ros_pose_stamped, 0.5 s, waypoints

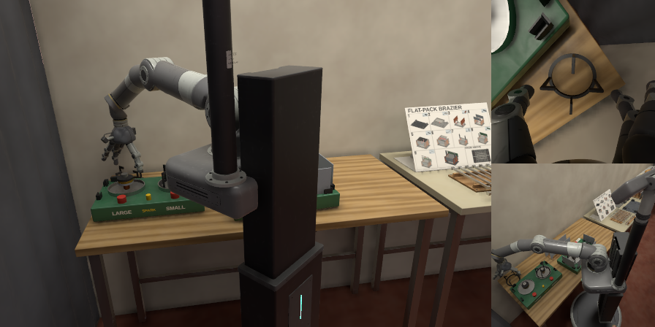R 808 -93 92, 0 0 -100, 100 9 0, 146, tips 0 -86 176, 30 125 156, 0 83 178, -30 123 158. Base. Camera -588 674 656, 63 -69 -36, -75 -66 -3
pose: {position: {x: 0.8080, y: -0.0926, z: 0.0924}, orientation: {x: 0.673, y: 0.740, z: 0.000, w: 0.000}}
gripper: {position: 0.1457}
thumb: {thumb_x: 0.0000, thumb_y: -0.0857, thumb_z: 0.1759}
index: {index_x: 0.0303, index_y: 0.1251, index_z: 0.1563}
middle: {middle_x: 0.0000, middle_y: 0.0834, middle_z: 0.1782}
ring: {ring_x: -0.0303, ring_y: 0.1233, ring_z: 0.1584}
base: {forward: 0.0000, left: 0.0000, turn_left: 0.000}

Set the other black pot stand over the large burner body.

pose: {position: {x: 0.8081, y: -0.0925, z: 0.0706}, orientation: {x: 0.678, y: 0.735, z: 0.001, w: -0.001}}
thumb: {thumb_x: 0.0000, thumb_y: -0.0857, thumb_z: 0.1758}
index: {index_x: 0.0303, index_y: 0.1251, index_z: 0.1562}
middle: {middle_x: 0.0000, middle_y: 0.0827, middle_z: 0.1786}
ring: {ring_x: -0.0303, ring_y: 0.1240, ring_z: 0.1577}
